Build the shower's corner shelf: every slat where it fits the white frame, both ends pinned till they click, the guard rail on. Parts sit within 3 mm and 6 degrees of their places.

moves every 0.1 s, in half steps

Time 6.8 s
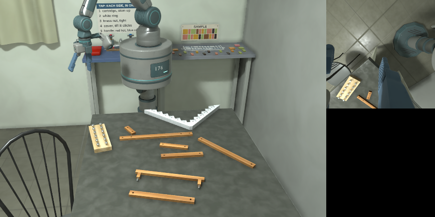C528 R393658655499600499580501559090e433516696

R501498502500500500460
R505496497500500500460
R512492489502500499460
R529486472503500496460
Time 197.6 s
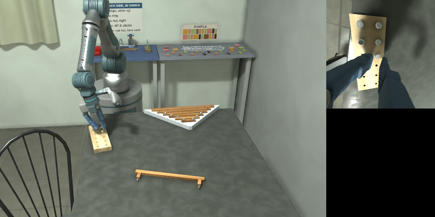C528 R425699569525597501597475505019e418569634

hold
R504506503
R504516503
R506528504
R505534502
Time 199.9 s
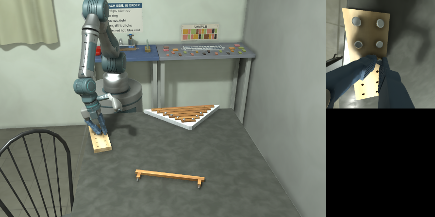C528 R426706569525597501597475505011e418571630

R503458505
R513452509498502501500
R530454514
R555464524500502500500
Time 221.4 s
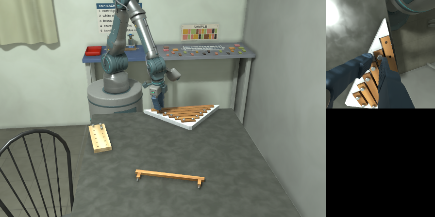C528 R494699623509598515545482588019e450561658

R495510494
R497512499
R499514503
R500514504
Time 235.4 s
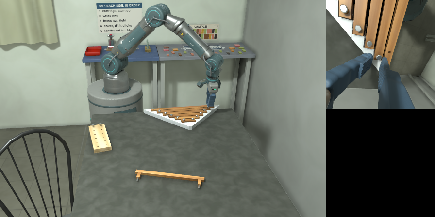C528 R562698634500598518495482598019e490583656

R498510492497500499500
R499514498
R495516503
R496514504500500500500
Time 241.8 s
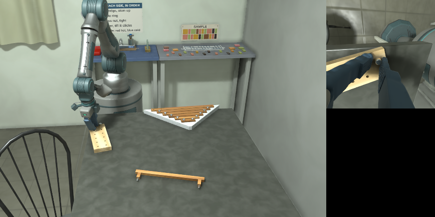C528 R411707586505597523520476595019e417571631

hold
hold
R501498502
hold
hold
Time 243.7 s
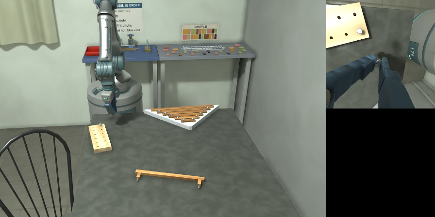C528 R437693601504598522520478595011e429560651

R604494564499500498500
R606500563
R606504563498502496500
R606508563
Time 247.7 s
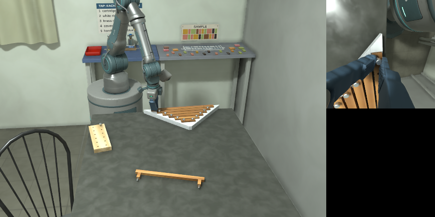C528 R487705631506597523520476595011e451562655

R498500501500500500508
hold
R498500501
hold
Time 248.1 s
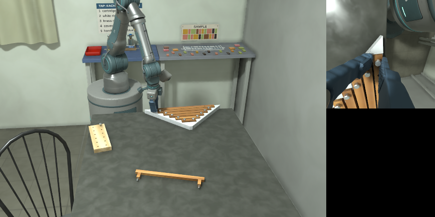C528 R487705631505597523520476595019e451562655

hold
R498486501498500501500
R498472501496500500500
R500466500494500501500
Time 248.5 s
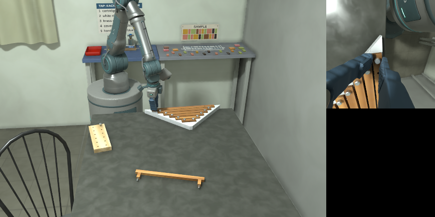C528 R487702631505598521520478595019e450561657

R499472498494500501500
R498480492494500501500
R498486487494500501500
R497494486494500501500
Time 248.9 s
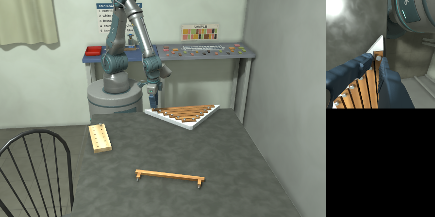C528 R487698629504598517520482596019e447559661

R498502487
R497510495
R497514499
R496514506
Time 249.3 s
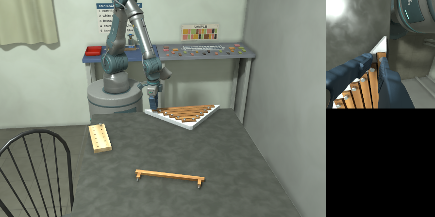C528 R487701628504599516521483596019e448560660

R496512506
R496512506
R496516506
R496518506
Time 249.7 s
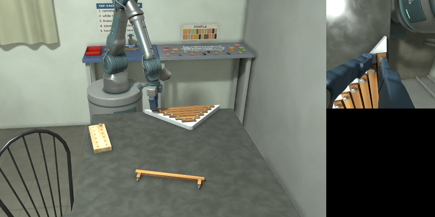C528 R487702628505599516521483596019e449560659

R496520506
R496516504
hold
hold
R492500502
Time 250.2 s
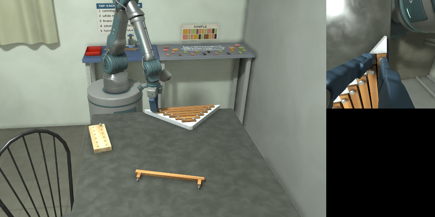C528 R487703629505599516521483596019e450561658

R488492499
R475480490500502500500
R458470479500504500500
R435468463502508499500
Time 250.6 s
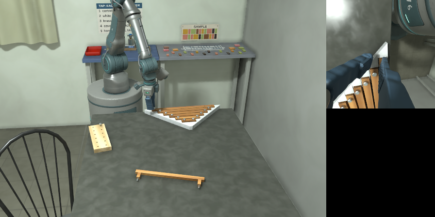C528 R481699626505599516522483596019e446559660

R417474450503510501500
R405482440503510501500
R400486439503510501500
R397490438503512501500
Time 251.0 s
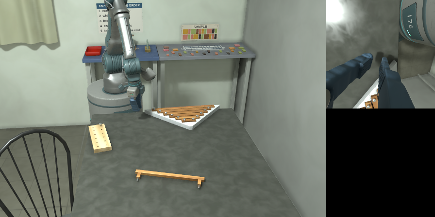C528 R462696614507598518529480594019e437559658

R394494437503512501500
R396500436503512501500
R396504436503512501500
R396508436503512501500
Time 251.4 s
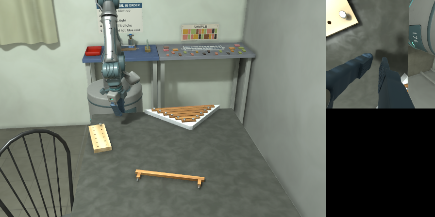C528 R441696601510597520537477590019e430561650

R397510438501510502500
R406510442501510502500
R419508451501508502500
R442506464501506502500
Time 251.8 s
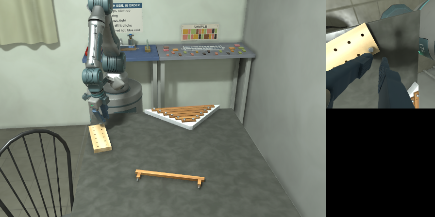C528 R423698590512597521542476587019e422565641

R463504476501504502500
R483500488
hold
hold
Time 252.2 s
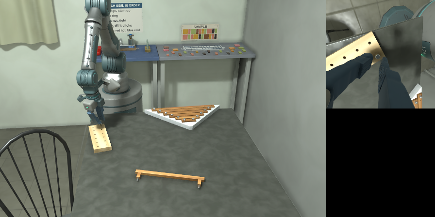C528 R420699588512597522544476586019e420566638

hold
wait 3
R504498503
hold
hold
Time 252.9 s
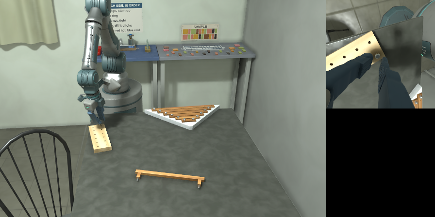C528 R420699588511597521544476587019e420566638

hold
R500506504
R501516506
R504530507
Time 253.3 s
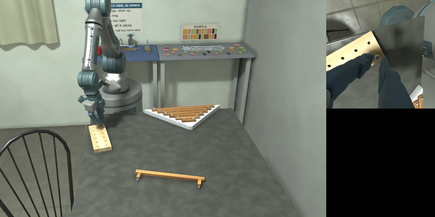C528 R420701588511597521544476587019e420567637

R503536505
R503530505
R501516502
R501506502
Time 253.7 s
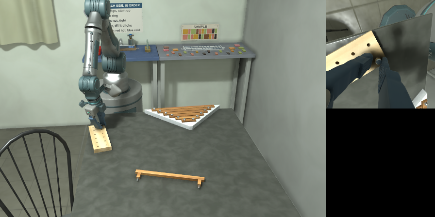C528 R420707589511597522544476587019e419569633

hold
hold
R499498503500500500481
hold
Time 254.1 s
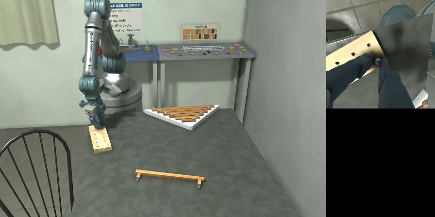C528 R420707589511597521544476587014e419569633

hold
R501498502
hold
hold
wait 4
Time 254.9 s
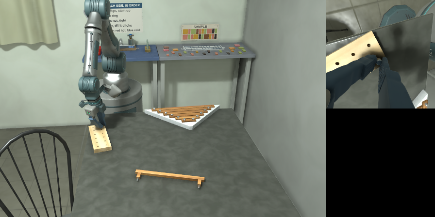C528 R420707589511597522544476587011e419569633

R501490502
R501482502
R501470502
R504460503498502501500
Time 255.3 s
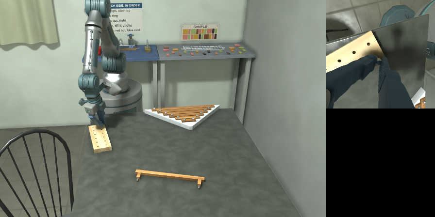C528 R420703589511597521544476587011e420568635

R515452508498504501500
R534454514500508500500
R558464522500514500500
R581476528500520500500
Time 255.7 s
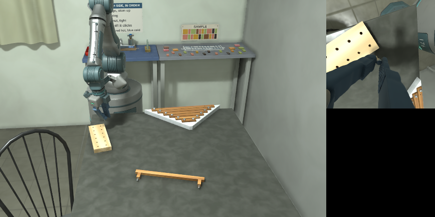C528 R428695591512597520550477583011e423564642

R599486537500524500500
R609490539499528498500
R613492542499528498500
R613494542499530498500
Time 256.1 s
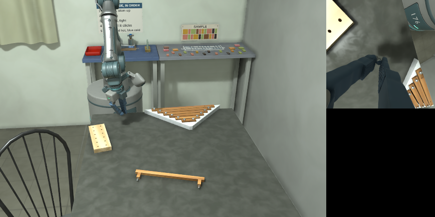C528 R450694599515597517565478573011e430561650

R613494542499530498500
R613494542499530498500
R615492541499528498500
R615492541499528498500
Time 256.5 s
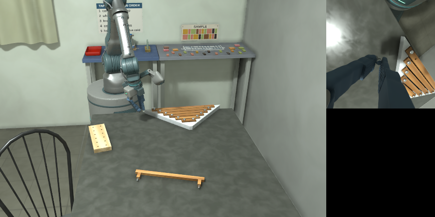C528 R473693606517598513578478558011e437559656

R612492540499528498500
R612494540499528498500
R612496540501530497500
R614498539501530497500
